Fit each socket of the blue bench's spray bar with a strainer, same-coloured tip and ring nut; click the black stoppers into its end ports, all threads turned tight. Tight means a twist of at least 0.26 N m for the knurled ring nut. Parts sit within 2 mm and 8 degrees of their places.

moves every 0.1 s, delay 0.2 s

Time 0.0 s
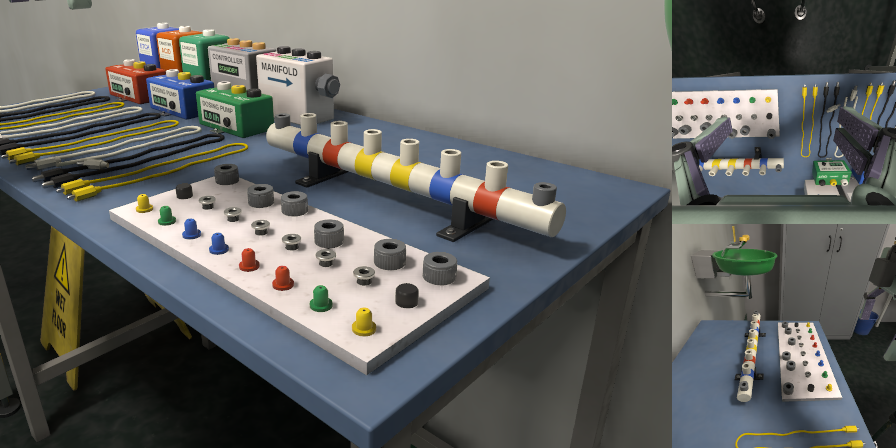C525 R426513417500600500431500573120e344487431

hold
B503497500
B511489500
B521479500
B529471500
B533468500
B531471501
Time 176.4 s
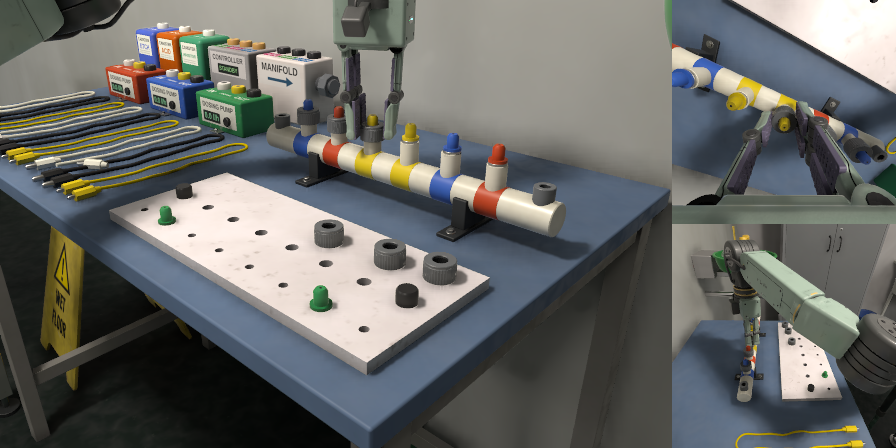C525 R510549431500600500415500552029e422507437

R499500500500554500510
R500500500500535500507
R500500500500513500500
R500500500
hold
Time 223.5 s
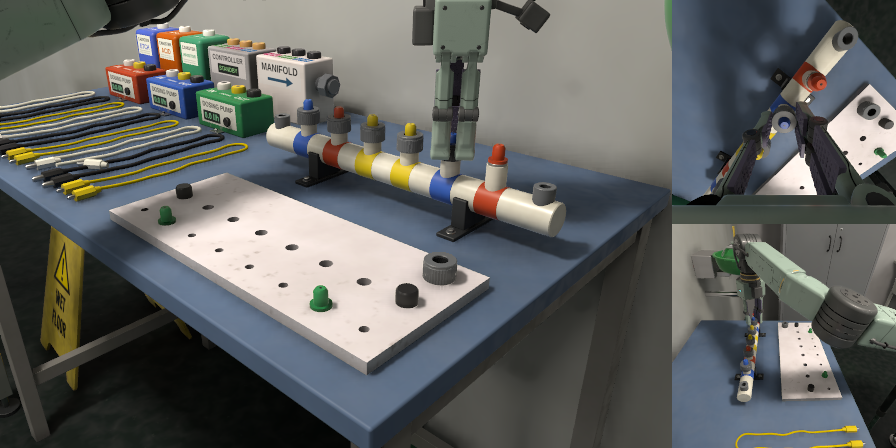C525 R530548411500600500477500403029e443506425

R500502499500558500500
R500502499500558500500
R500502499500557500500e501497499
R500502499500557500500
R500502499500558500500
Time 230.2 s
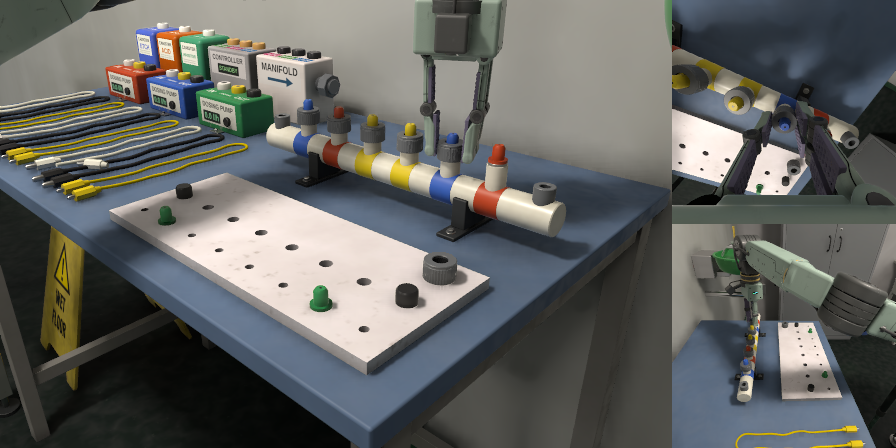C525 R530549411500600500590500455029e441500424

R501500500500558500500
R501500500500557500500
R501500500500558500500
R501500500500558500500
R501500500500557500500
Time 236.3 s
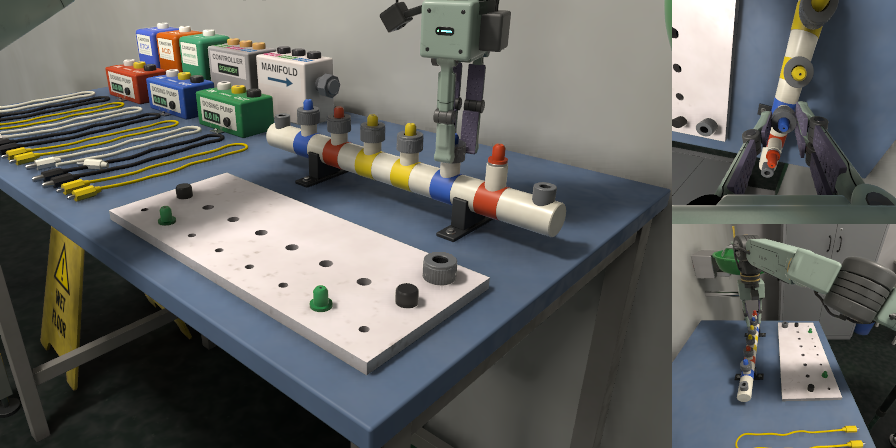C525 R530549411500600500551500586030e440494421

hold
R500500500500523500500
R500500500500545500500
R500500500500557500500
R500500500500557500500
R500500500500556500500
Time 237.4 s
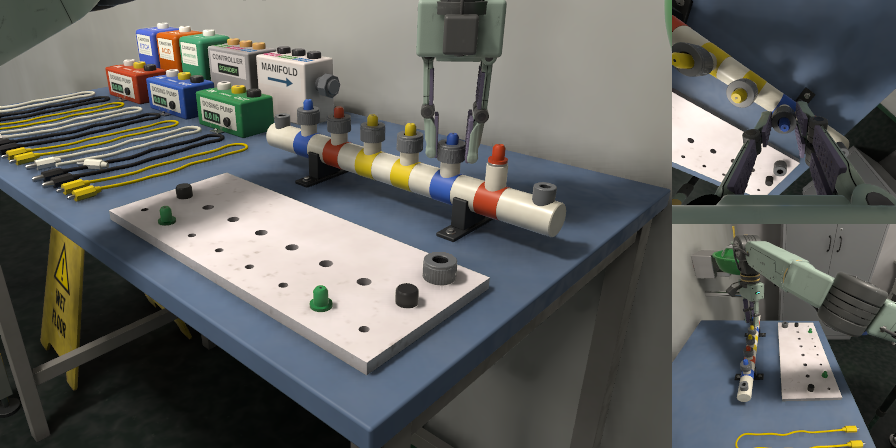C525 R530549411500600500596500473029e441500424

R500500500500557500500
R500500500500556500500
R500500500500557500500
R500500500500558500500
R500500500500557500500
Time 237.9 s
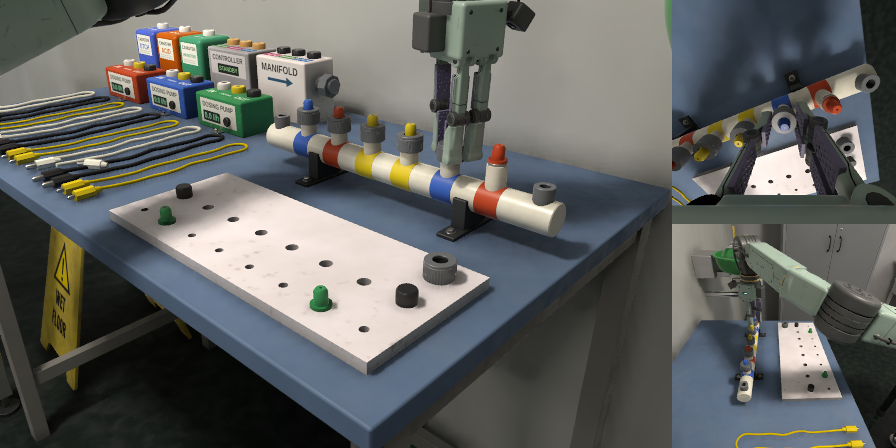C525 R530549411500600500530500404029e442504425

R500500500500557500500
R500500500500558500500
R500500500500557500500
R500500500500556500500
R500500500500557500500
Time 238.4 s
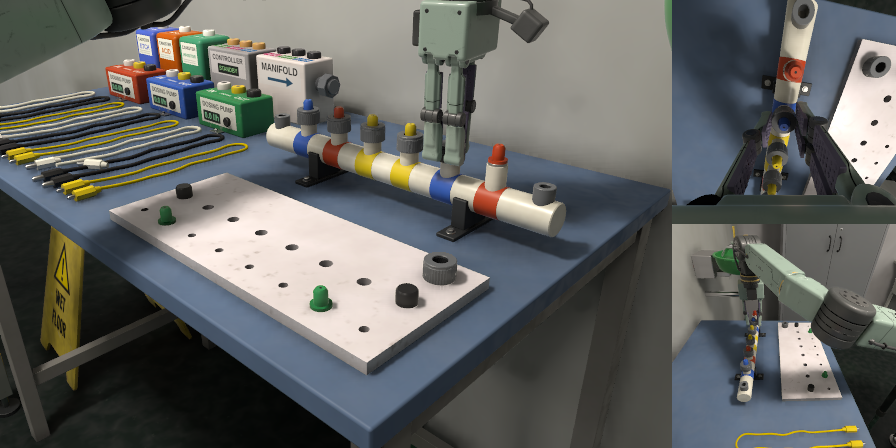C525 R530549411500600500434500425029e443507425

R500500500500557500500
R500500500500557500500
R500500500500556500500e498496500
R500500500500558500500
R500500500500558500500
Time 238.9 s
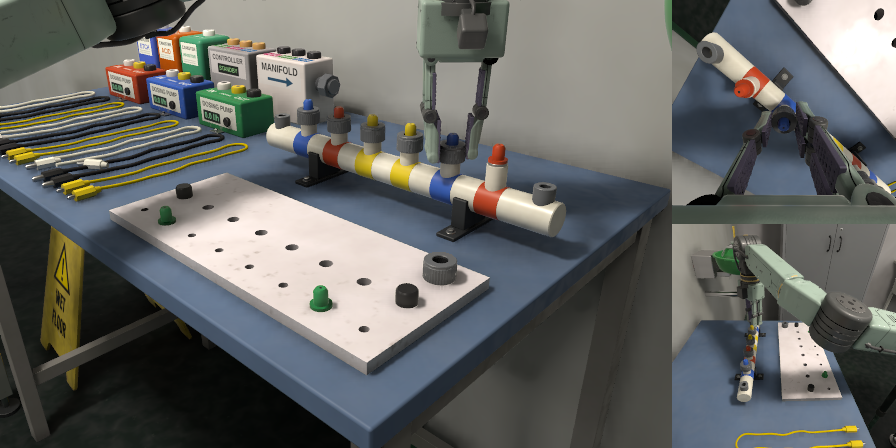C525 R530549411500600500403500525029e444509426

R500500500500557500500
R500500500500556500500
R500500500500554500510
R500500500500535500507
R500500500500514500500
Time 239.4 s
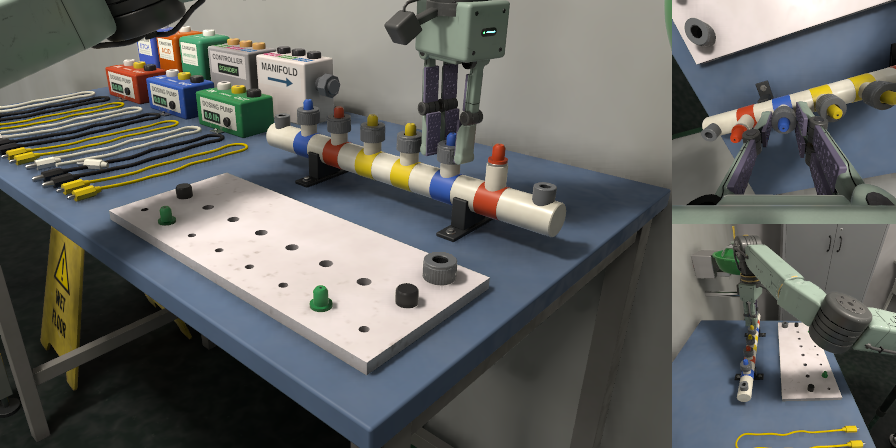C525 R530549411500600500460500592029e444510426

hold
hold
hold
R500500500500496500500
R500500500500479500500
R500500500500459500500
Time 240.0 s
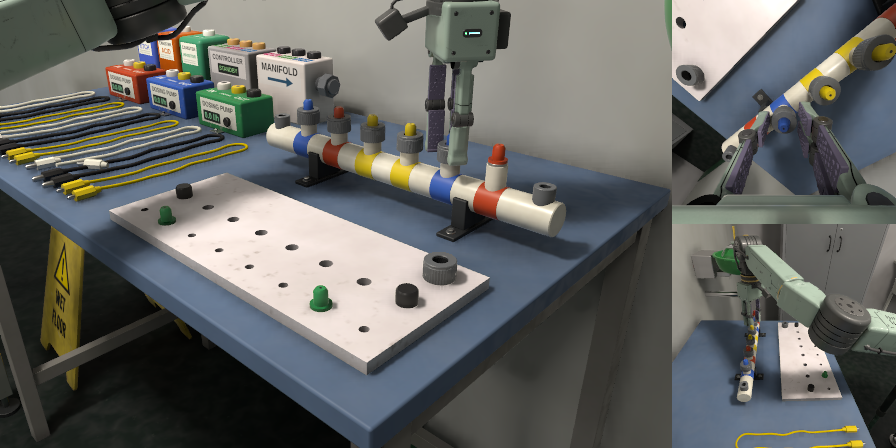C525 R530549411500600500490500600037e444510426

R500500501500448500500
R500500501500445500500
R500500500500445500500
R500500499500446500500
R500500500500446500500
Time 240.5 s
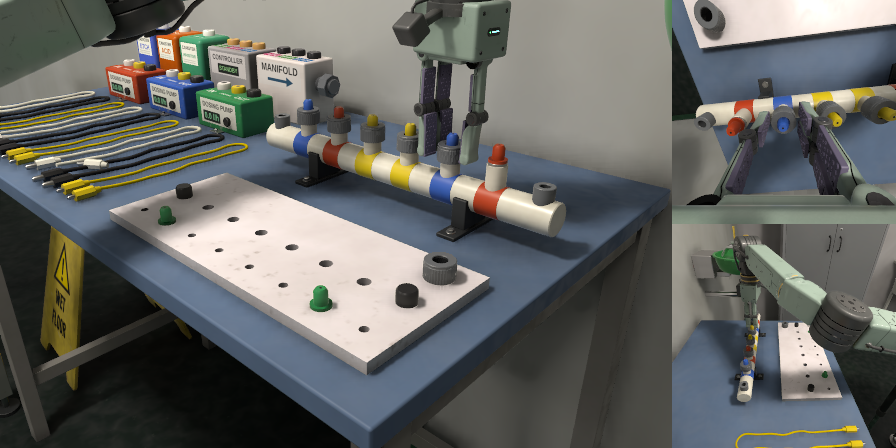C525 R530549411500600500424500565037e443508425

R500500500500445499500
R500500500500445499500
R500500500500446500500
R500500500500446500500
R500500500500446500500
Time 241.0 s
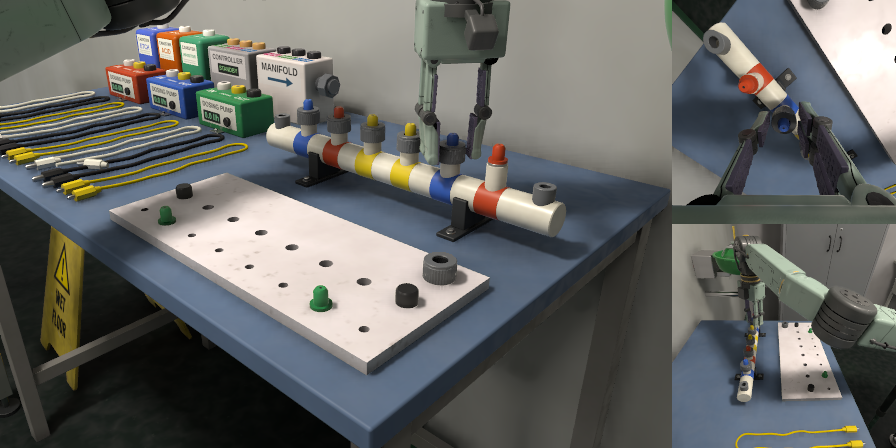C525 R530550411500600500403500474037e443505425

R500500500500446500500
R500499500500445500500
R500500500500445500500
R500500500500448500500
R500500500500467500500
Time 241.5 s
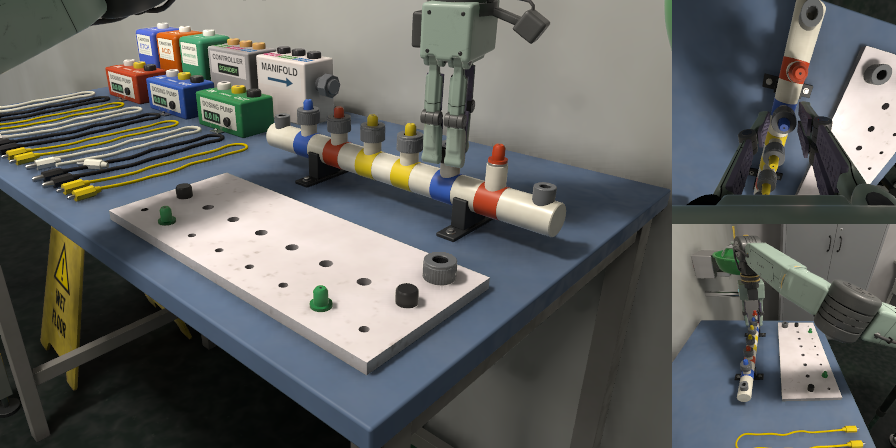C525 R530549411500600500456500410037e442503424

R500500500500487500500
R500500500
R500500500500500500479
hold
hold
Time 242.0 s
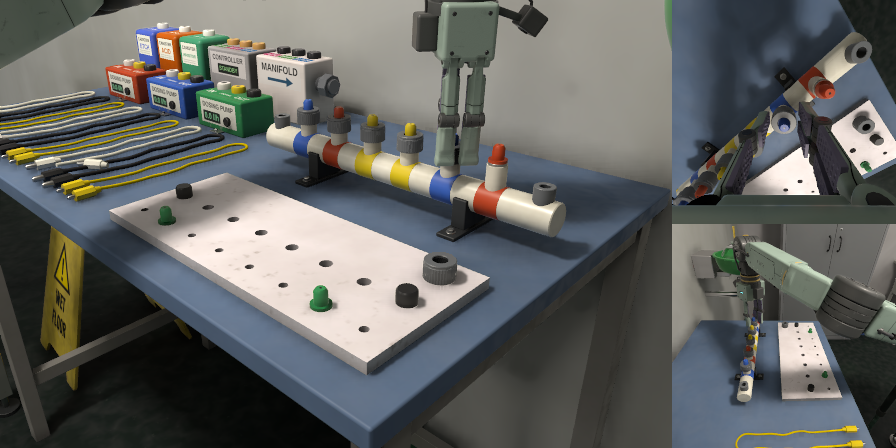C525 R530549411500600500504500400037e442501424

hold
hold
hold
R500500500500503500500
R500500500500519500500
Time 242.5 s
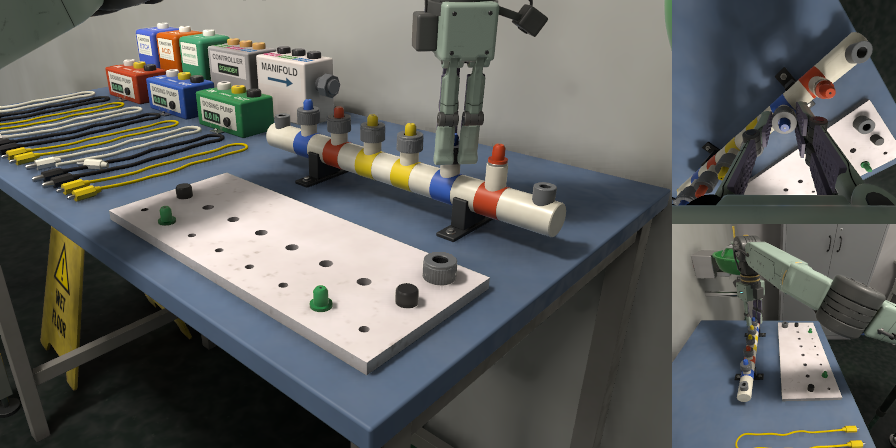C525 R530549411500600500504500400029e442501424

R500500500500537500500
R500500500500547500500
R500500500500549500500
R500500500499549500500
R500500500499549500500
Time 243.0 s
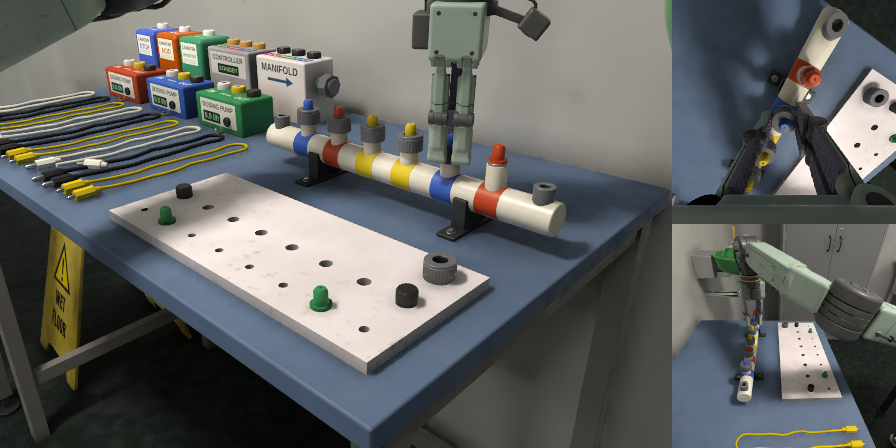C525 R530549411500600500462500408029e442502424

R500500500500548500500
R500500500500549500500
R500500500499550500500
R500500500500549500500
R500500500500550500500
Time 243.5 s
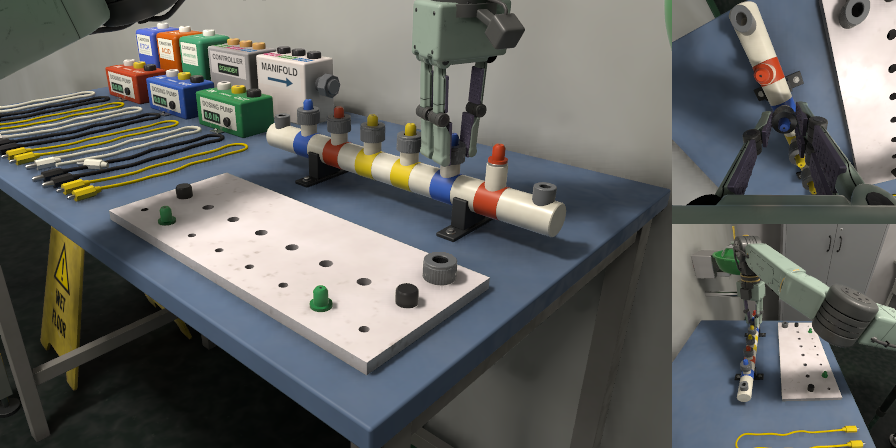C525 R530550411500600500405500470029e443506425

R500500500500548500500
R500500500500542501500
R500500500500533501500
R500500500500519501500
hold
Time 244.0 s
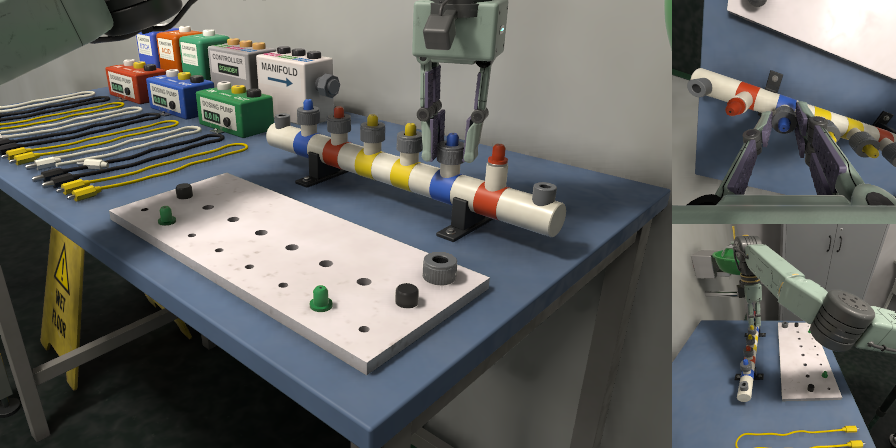C525 R530550411500600500413500549029e443508426

R500500500500503500500
hold
hold
R500500500500501500510
R500500500500501500508
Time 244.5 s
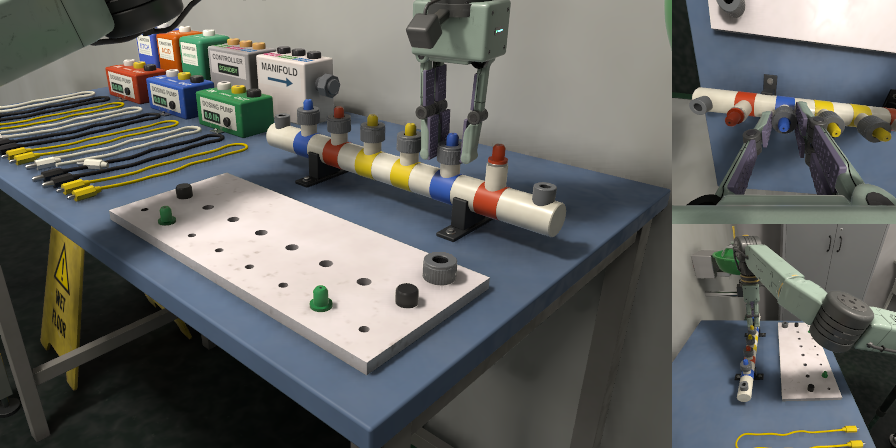C525 R530550411500600500422500563029e443509426

hold
hold
hold
hold
R500486500
R500473499500498500500
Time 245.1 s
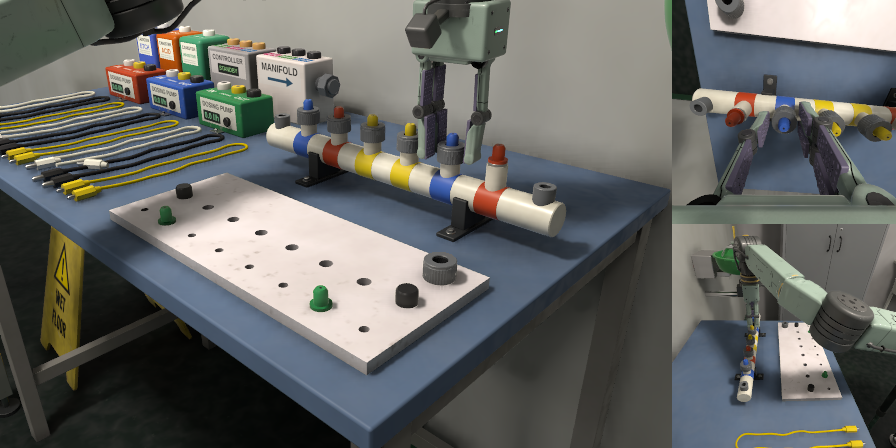C525 R530550411500600500423500564037e443509426

R498477493500490500500
R497493486500480500505
R496505480500467501500
R495508475500456501500
R494510471500450500500
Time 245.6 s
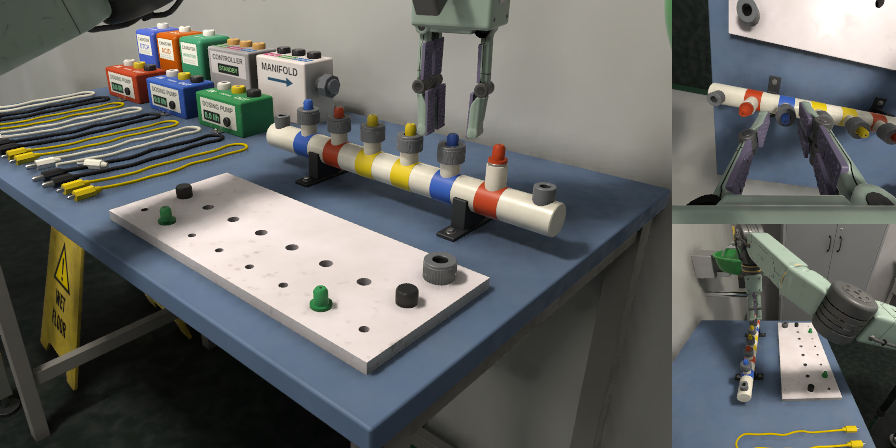C525 R529543407500600500412500548039e443504424

R494511471500449500500
R494512471500449500500
R494512471500449500500
R494513471500450500500
R494513471499449500500
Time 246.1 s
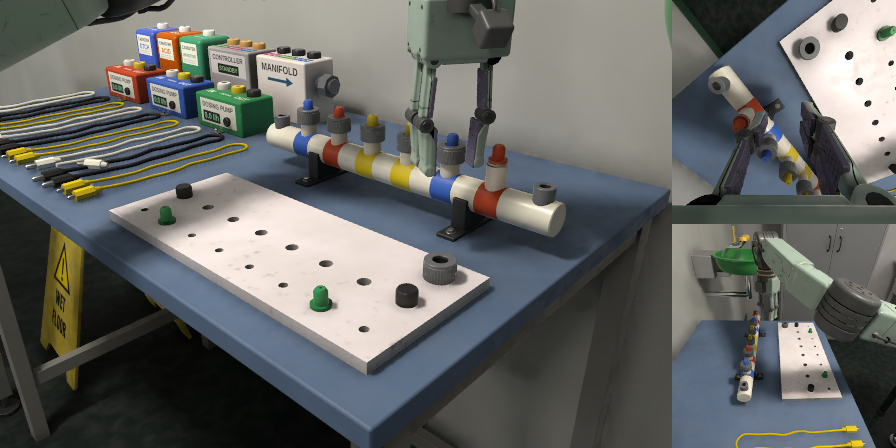C525 R526548393500600501407500463042e443502424

R494513472499449500500
R494513473500449500500
R495512476500449500500e505504498
R496509480500450500500e505506499
R498507487499459500500e502501499
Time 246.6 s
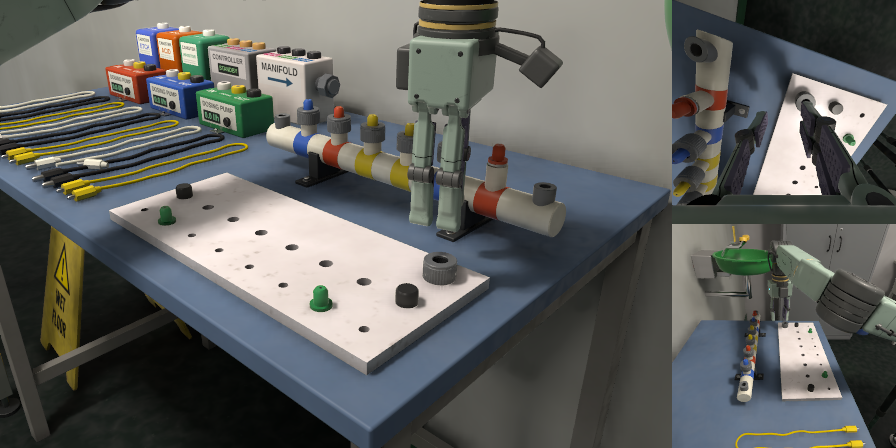C525 R523554380500600500461500408042e443499422

R498504491500471500500e501495497
R499502495500484500500
hold
hold
R500500500
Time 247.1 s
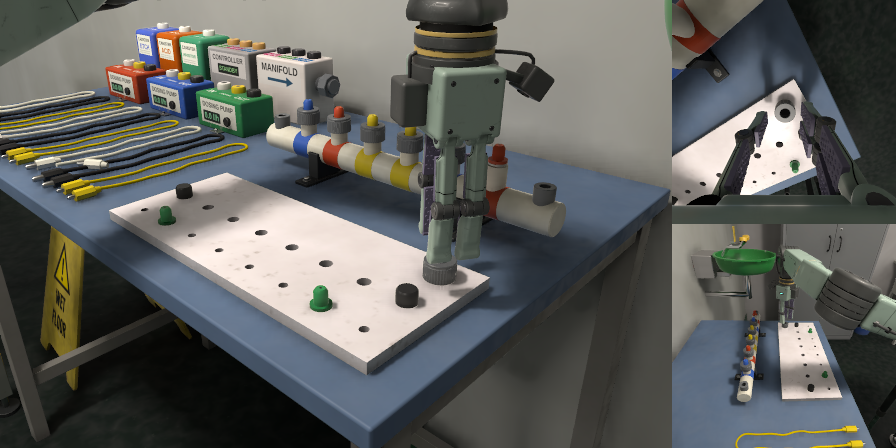C525 R522557373500600500523500403042e445499421

R500502500
R500509500
R500516500
R500517500
R500512499
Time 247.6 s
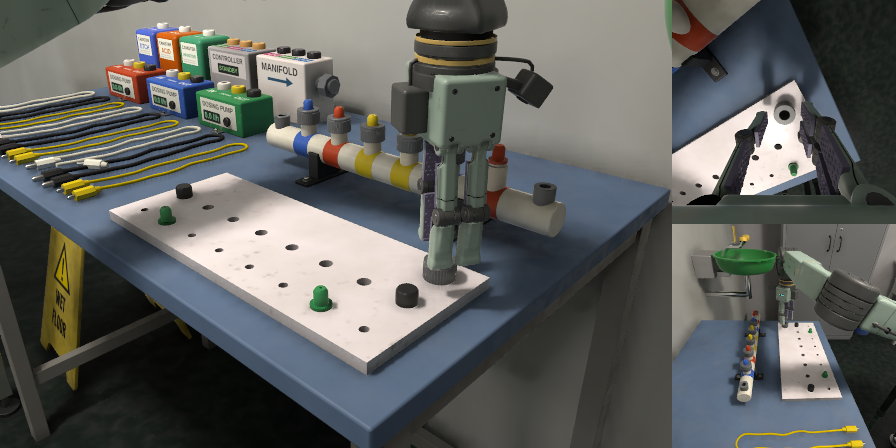C525 R522561373499600500524500403042e445500421

R500506500
hold
hold
R500500500500500500480
hold
hold
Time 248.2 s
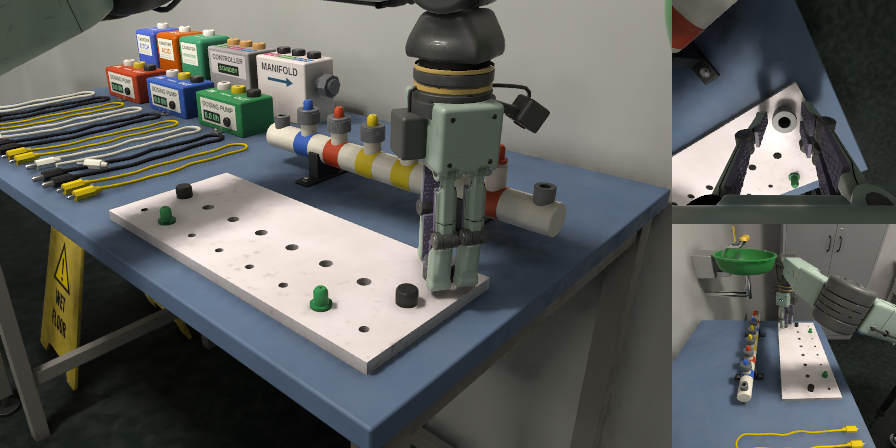C525 R522564373500600500524500403042e446502421

hold
hold
hold
hold
hold
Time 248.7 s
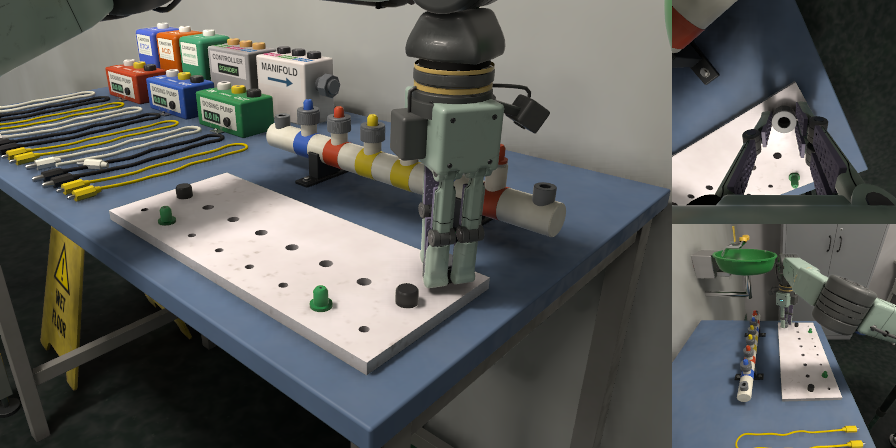C525 R522564373500600500524500403029e446502421

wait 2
R500496500
R501491501500498500500
R504487505500489500500
R507485510500477500500
R510483516500463500500e501500499
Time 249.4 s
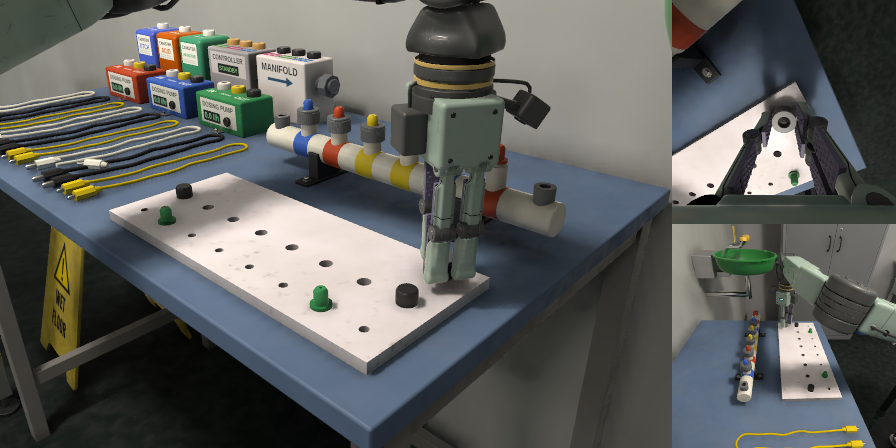C525 R522562373500600500526500403029e445500421

R513480520500453500500e502499498
R514480522500448500500e501492495
R515479522501446500500e503491493
R514480522501446500500e504498495
R515480523500446500500e505496493
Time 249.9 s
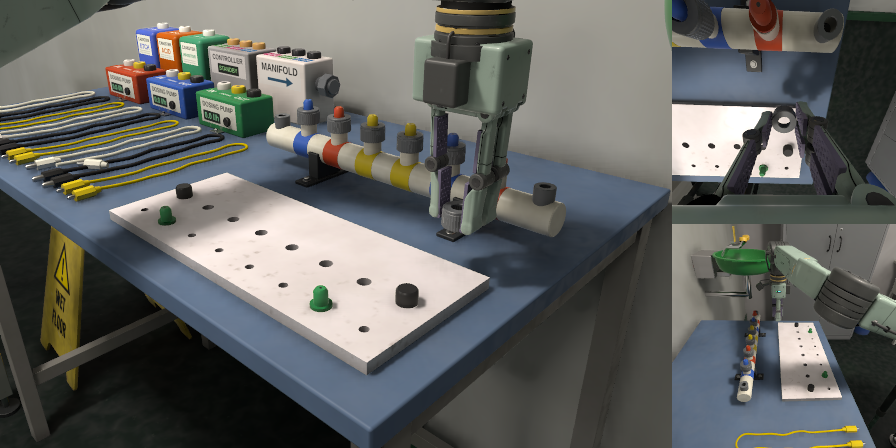C525 R528552382500600500585500447029e446497419

R515481523500446500500e505491490
R515481523501447500500e506489488
R514483522501447500500
R514486520501447500500
R511492516501457500500
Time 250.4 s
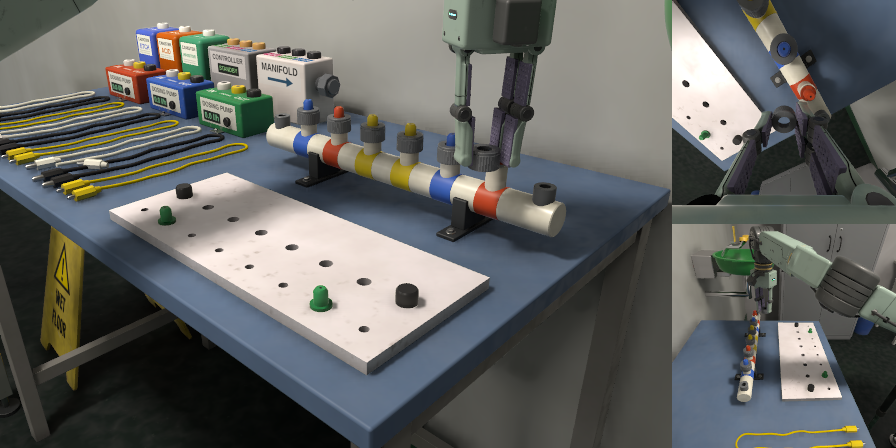C525 R535543393499600499596501529029e449495415

R508497513501468499500
R505508507500483499500
R502516503
R500515500500499500500
hold
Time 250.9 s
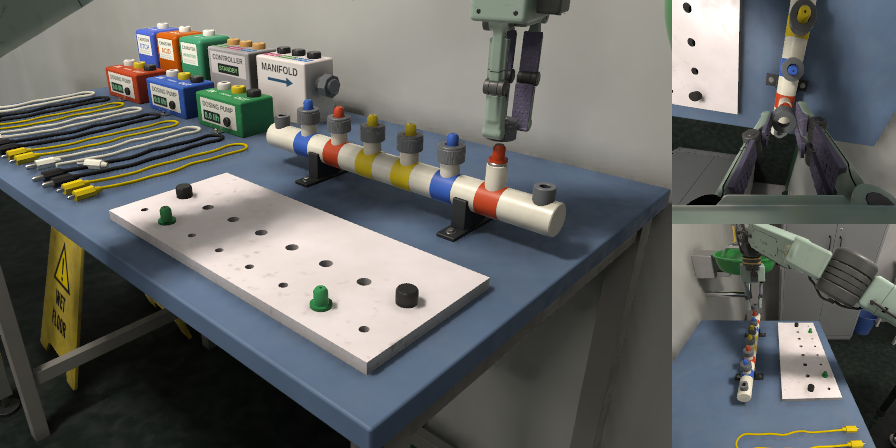C525 R540541400500600500556500583029e452494411

hold
hold
R500505500
R500510500
R500510500
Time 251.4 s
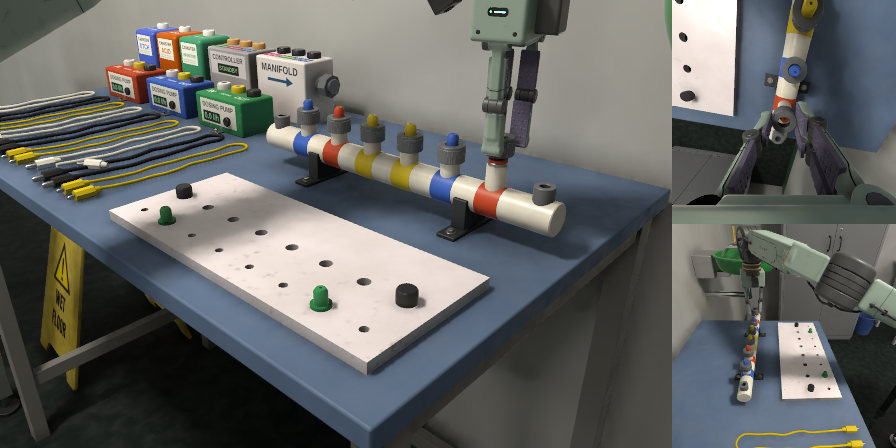C525 R540544400500600500555500583029e451494412

R500506500
hold
R500501501
hold
hold
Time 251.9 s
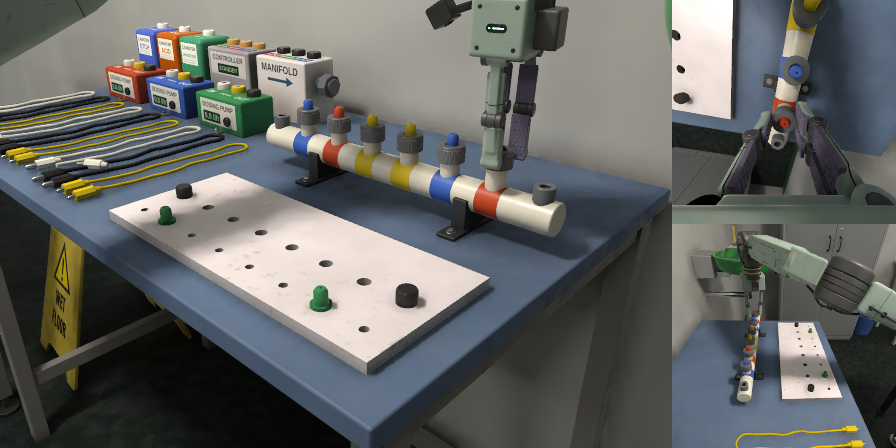C525 R540547400500600500556500583029e451495413

R500502500
R500504500500504500500
R500504500500522500500
R500502500500542500500
R500502500500554500500
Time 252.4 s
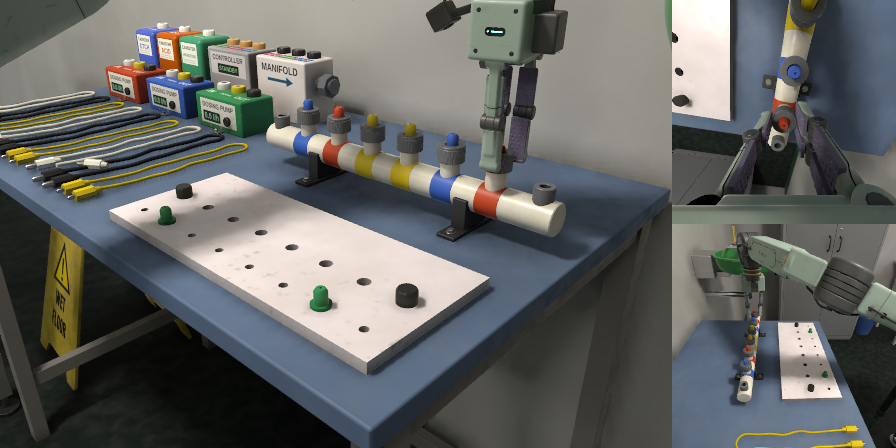C525 R540548401500600500565500576029e451496413

R500502500500557500500
R500502500500557500500
R500502499500558500500
R500502499500556500500
R500502499500557500500
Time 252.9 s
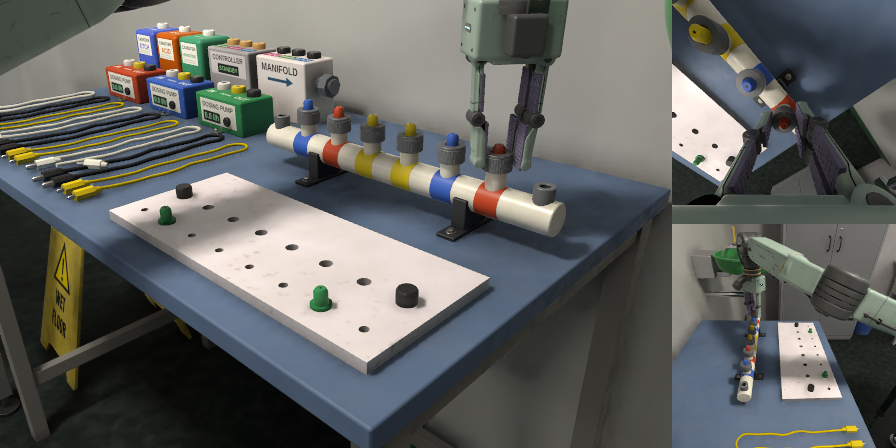C525 R540548401500600500599500489029e452500415

R500502500500557500500
R500502500500557500500
R500502499500557500500
R500502499500558500500
R500502499500558500500
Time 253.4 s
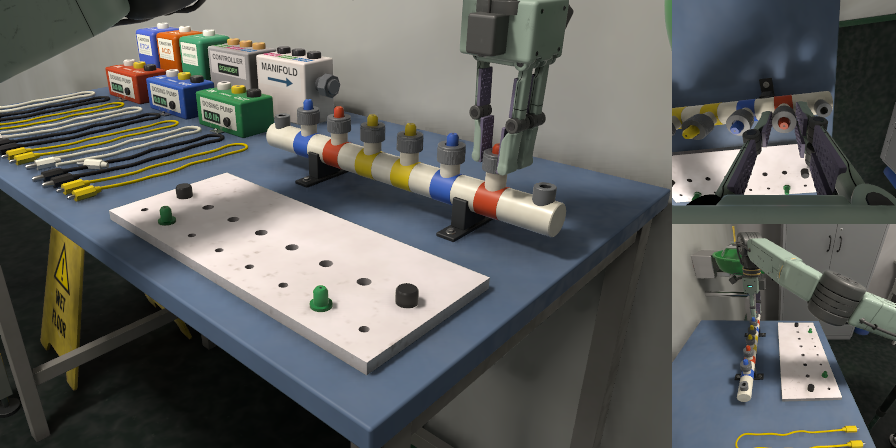C525 R540548401500600500554500416029e453502415

R500502499500557500500
R500502499500558500500
R500502500500557500500
R500502500500558500500
R500502500500557500500
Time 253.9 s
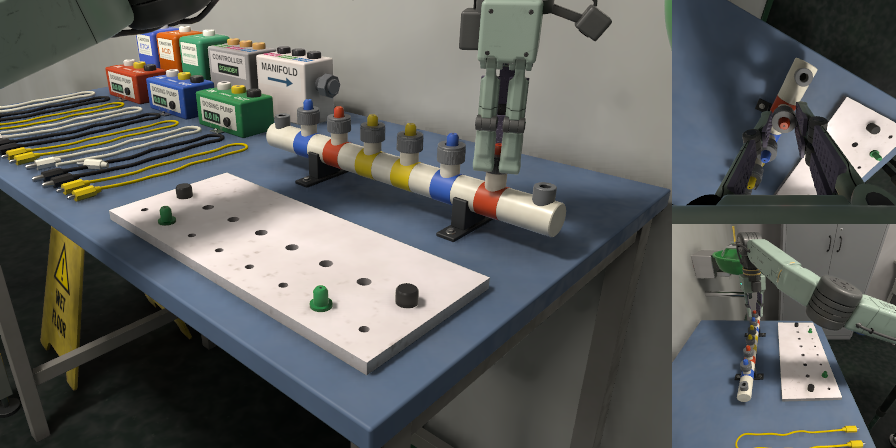C525 R540548401500600500458500409029e453505416

R500502499500557500500
R500502500500558500500
R500502500500557500500
R500502500500557500500
R500502500500558500500
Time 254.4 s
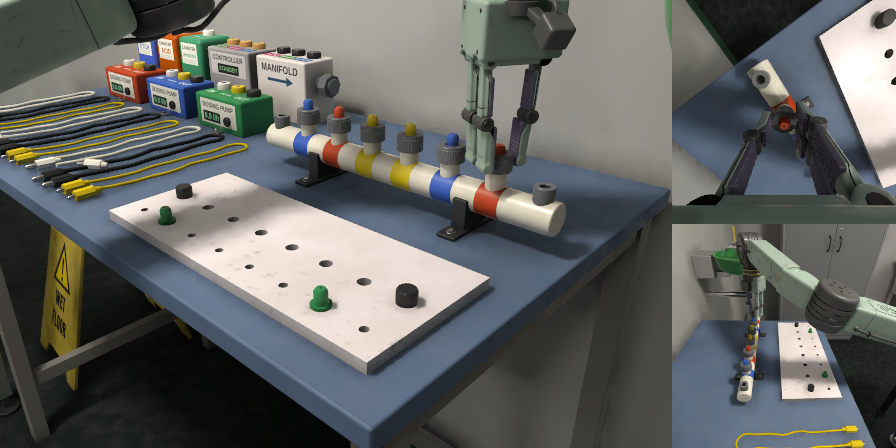C525 R540548401500600500401500487029e454507416

R500502500500557500500
R500502500500557500500
R500502500500556500500
R500502500500557500500
R500502500500553500510
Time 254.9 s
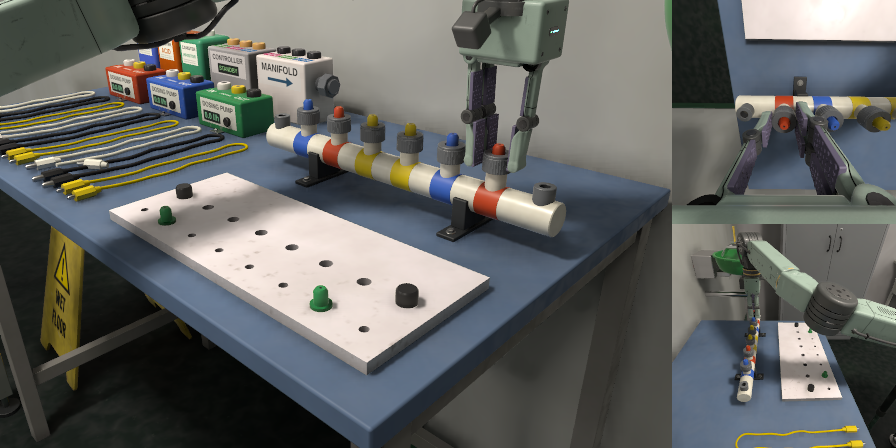C525 R540548401500600500444500583029e454509416

R500502500500536500507
R500502500500515500500
hold
hold
hold
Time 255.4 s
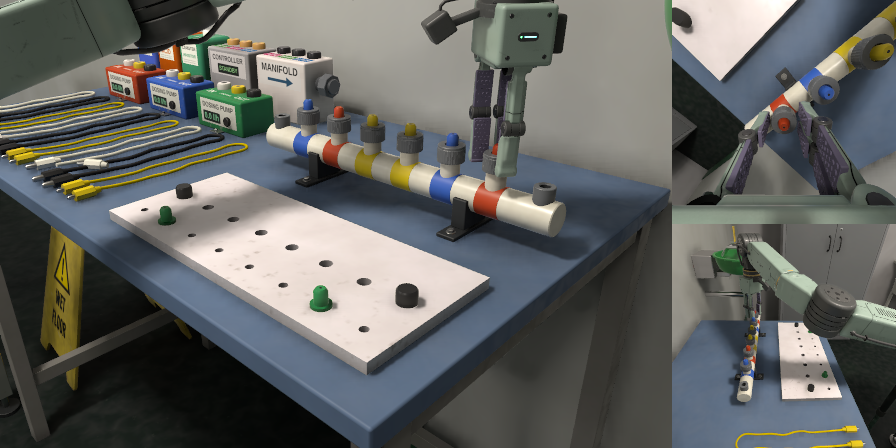C525 R540549401500600500492500600036e454510417

R500500500500496500500
R500500500500477500500
R500500500500457500500
R500500500500446500500
R500500500500444500500
R500500500500443500500
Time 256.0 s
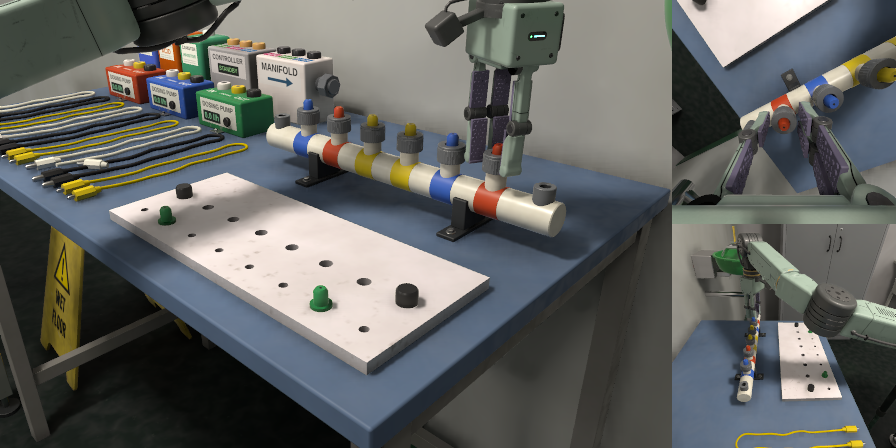C525 R540549401500600500462500593036e454509417

R500500500500442500500
R500500500500443499500
R500500501500444499500e500500501
R500500501500442500500
R500500500499442500500
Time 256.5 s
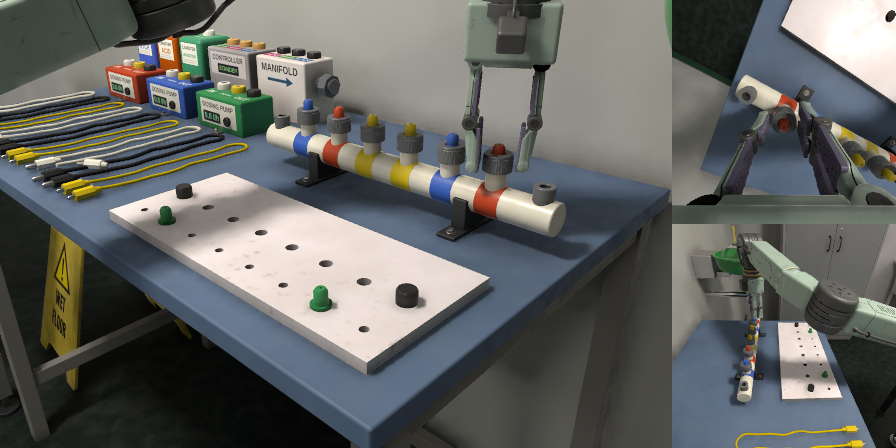C525 R540549400500600500402500518036e454508416

R500500499500443500500
R500500500500443500500
R500500500500443500500
R500500500500442500500
R500500500500443500500
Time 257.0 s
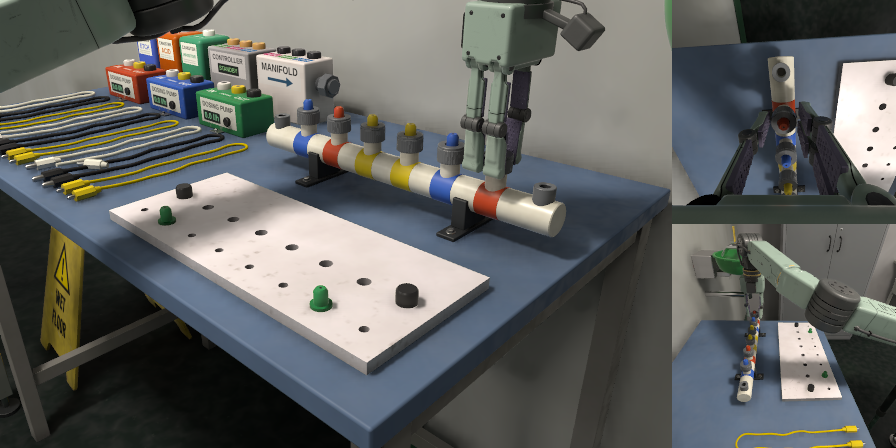C525 R540549401500600500432500427036e453507416

R500500500500442500500
R500500500500443500500
R500500500500444500500
R500500500500443500500
R500500500500442500500
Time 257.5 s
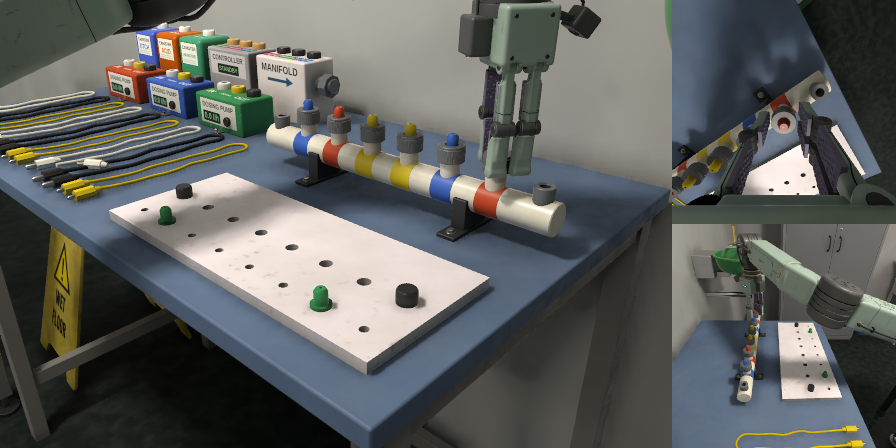C525 R540549401500600500527500404036e453504416

R500500501500443500500
R500500500500444500500
R500500500500443500500
R500500500500444500500
R500500500500443500500
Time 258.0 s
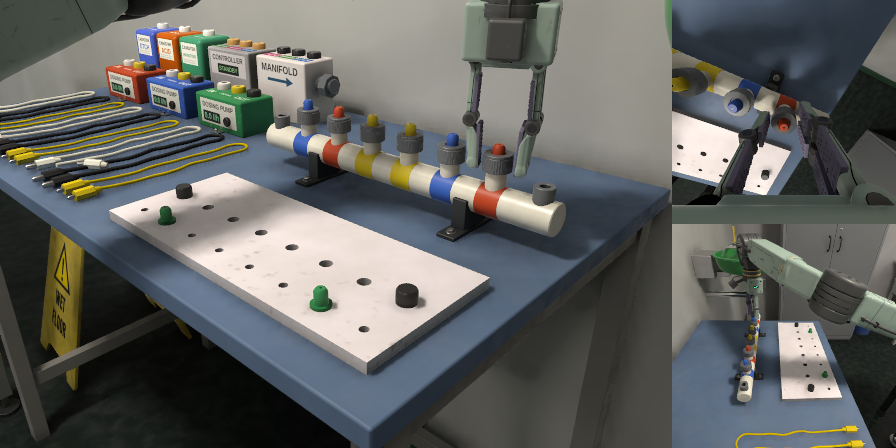C525 R540549401500600500596500472036e452501415

R500499500500444500500
R500500500500443500500
R500500500500446500500
R500500500500466500500
R500500500500486500500
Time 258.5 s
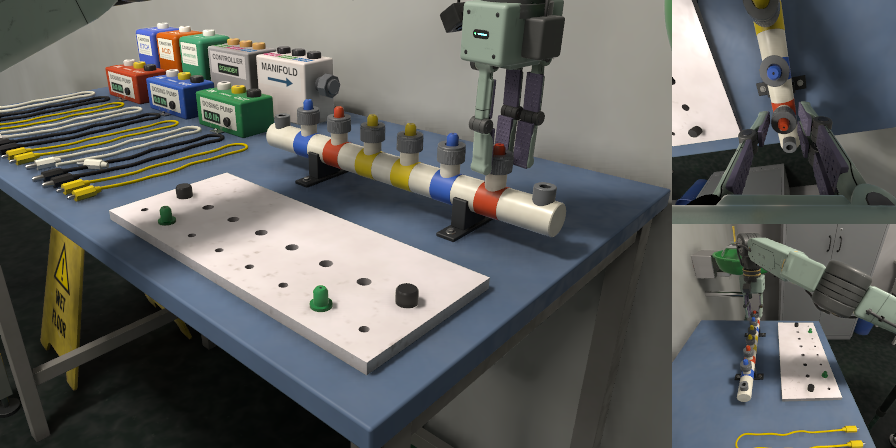C525 R540549401500600500568500573036e451496413

R500500500
R500500500500500500488
hold
hold
hold
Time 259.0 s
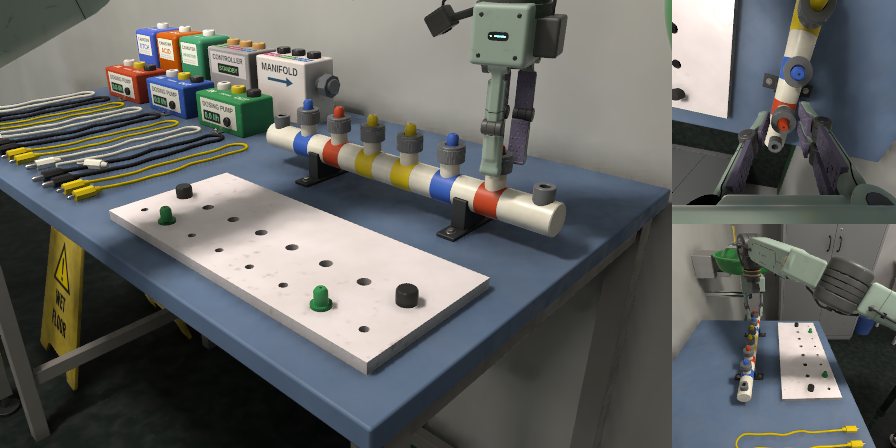C525 R540549401500600500551500586036e451496413

hold
hold
hold
hold
R500500500500523500500
R500500500500545500500
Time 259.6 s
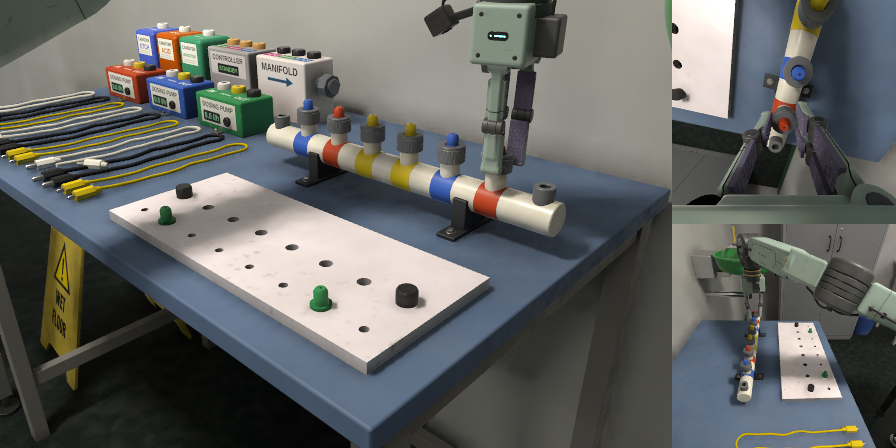C525 R540549401500600500552500586029e451496413

R500500500500555500500
R500500500500557500500
R500500500500558500500
R500500500500558500500
R500500500500556500500
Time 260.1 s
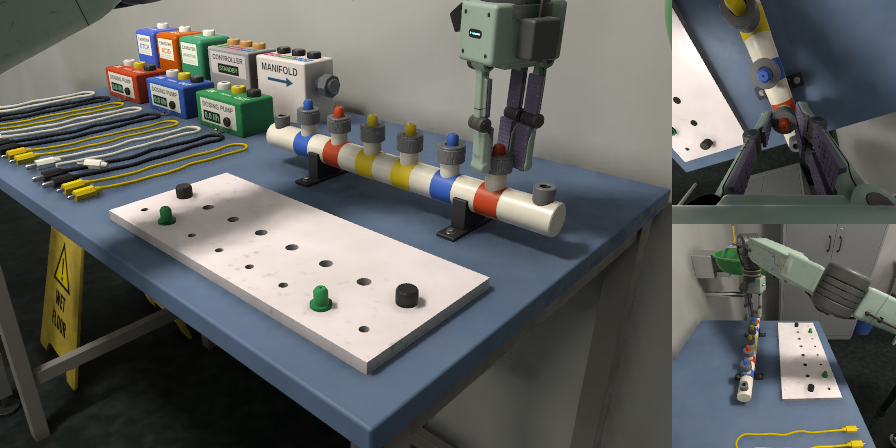C525 R540549401500600500598500522029e452499414

R500500500500558500500
R500500500500557500500
R500500500500558500500
R500500500500557500500
R500500500500557500500
